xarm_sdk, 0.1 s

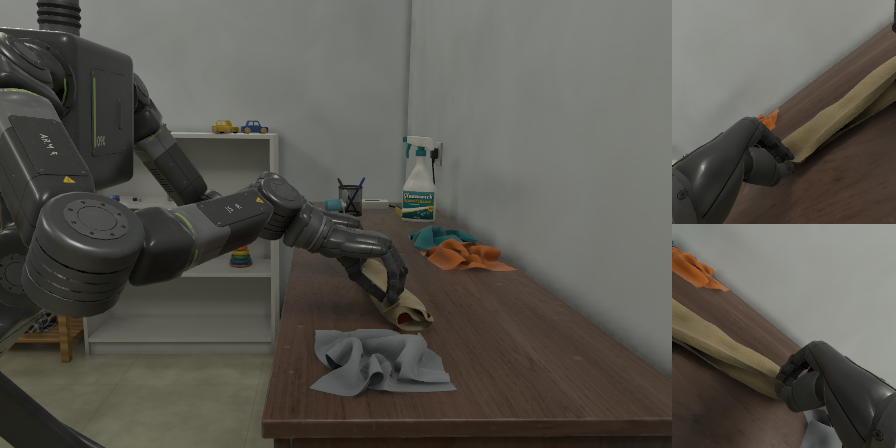R 544 -152 845, 39 3 -92, 92 7 39, 0, tips 16 42 122, 20 56 125, 4 56 124, -13 52 122, -28 54 109. L 519 83 829, 39 2 -92, -92 -6 -39, 0, tips 14 -37 125, 22 -50 125, 4 -50 125, -12 -47 122, -27 -49 110. Base. Camera 429 -964 1108, 5 98 -18, 100 -4 1
right.set_servo_cartesian([544.0, -151.5, 845.2, 156.8, -0.2, 94.4])
right.set_gripper_position(0)
right.move_thumb(15.8, 42.1, 122.4)
right.move_index(20.3, 56.5, 124.7)
right.move_middle(3.8, 55.7, 124.1)
right.move_ring(-12.8, 51.8, 121.8)
right.move_little(-28.1, 54.2, 108.9)
left.set_servo_cartesian([519.4, 83.4, 829.3, -156.9, -0.1, -86.5])
left.set_gripper_position(0)
left.move_thumb(13.8, -37.2, 125.0)
left.move_index(21.5, -50.0, 125.5)
left.move_middle(4.4, -50.5, 125.5)
left.move_ring(-12.4, -46.7, 122.0)
left.move_little(-27.1, -49.1, 109.6)
base.move(0.0, 0.0, 0.0)

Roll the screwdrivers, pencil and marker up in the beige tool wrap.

right.set_servo_cartesian([538.9, -152.5, 840.8, 158.7, 0.1, 94.4])
right.move_thumb(16.9, 55.1, 117.2)
right.move_index(20.0, 47.5, 121.5)
right.move_middle(4.1, 52.1, 122.4)
right.move_ring(-12.8, 51.7, 121.8)
right.move_little(-27.9, 55.1, 108.9)
left.set_servo_cartesian([515.5, 83.2, 825.0, -159.0, 0.2, -86.5])
left.move_thumb(17.5, -60.4, 116.3)
left.move_index(19.7, -36.5, 120.0)
left.move_middle(4.7, -43.9, 122.0)
left.move_ring(-12.4, -46.6, 121.9)
left.move_little(-27.1, -49.9, 109.6)
